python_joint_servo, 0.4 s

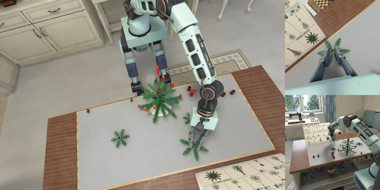R joints -19 56 -9 65 -28 36 63, 787 83 107, 51 -27 -82, -46 -89 1, 21. Torso joints 337. Camera 842 -82 849, -44 -1 -90, 23 97 -13
arm.servo_j([-0.336, 0.976, -0.159, 1.140, -0.489, 0.626, 1.094])
arm.gripper.move(0.021)
torso.move(0.337)

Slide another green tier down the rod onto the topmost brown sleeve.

arm.servo_j([-0.406, 0.847, -0.225, 1.109, -0.440, 0.899, 1.215])
arm.gripper.move(0.000)
